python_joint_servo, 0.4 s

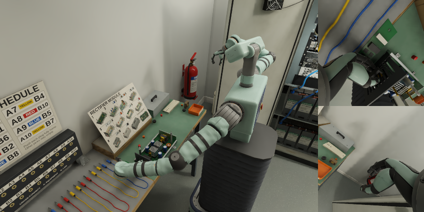R joints 133 133 -99 137 -121 102 -172, 297 -407 371, 0 0 -100, 98 -18 0, 39, tips 13 14 105, 20 64 106, 5 65 105. L joints 30 60 -25 44 150 -117 103, 414 449 46, -3 -99 -14, 3 -14 99, 24, tips 13 -20 104, 21 -56 105, 6 -57 105. Torso joints 322. Base. Camera -113 1045 995, 45 -69 -57, -85 -52 -4
right.servo_j([2.325, 2.329, -1.730, 2.395, -2.104, 1.780, -2.999])
right.gripper.move(0.039)
right.move_thumb(0.013, 0.014, 0.105)
right.move_index(0.020, 0.064, 0.106)
right.move_middle(0.005, 0.065, 0.105)
left.servo_j([0.520, 1.049, -0.441, 0.760, 2.610, -2.051, 1.801])
left.gripper.move(0.024)
left.move_thumb(0.013, -0.020, 0.104)
left.move_index(0.021, -0.056, 0.105)
left.move_middle(0.006, -0.057, 0.105)
torso.move(0.322)
base.move(0.000, 0.000, 0.000)

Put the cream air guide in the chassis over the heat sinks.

right.servo_j([2.326, 2.331, -1.726, 2.396, -2.103, 1.784, -3.001])
right.move_thumb(0.013, 0.013, 0.105)
right.move_middle(0.005, 0.064, 0.105)
left.servo_j([0.486, 1.121, -0.399, 0.818, 2.681, -2.120, 1.864])
left.gripper.move(0.025)
left.move_index(0.021, -0.058, 0.105)
